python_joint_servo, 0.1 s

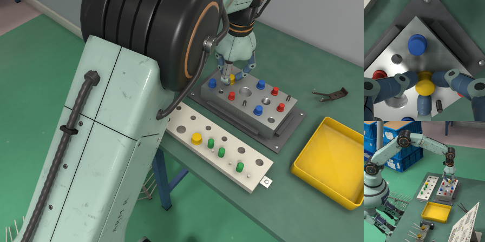R joints -14 32 73 -3 64 -1, 558 136 65, 0 1 -100, 96 27 0, 21, tips 0 -17 146, 16 10 146, -18 10 146. Torso joints 149. Base. Camera 95 -108 591, 42 39 -82, 65 -76 -2
arm.servo_j([-0.236, 0.559, 1.279, -0.045, 1.109, -0.024])
arm.gripper.move(0.021)
arm.move_thumb(0.000, -0.017, 0.146)
arm.move_index(0.016, 0.010, 0.146)
arm.move_middle(-0.018, 0.010, 0.146)
torso.move(0.149)
base.move(0.000, 0.000, 0.000)

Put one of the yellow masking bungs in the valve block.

arm.servo_j([-0.236, 0.538, 1.271, -0.044, 1.138, -0.026])
arm.move_thumb(0.000, -0.017, 0.145)
arm.move_index(0.015, 0.009, 0.145)
arm.move_middle(-0.017, 0.009, 0.145)
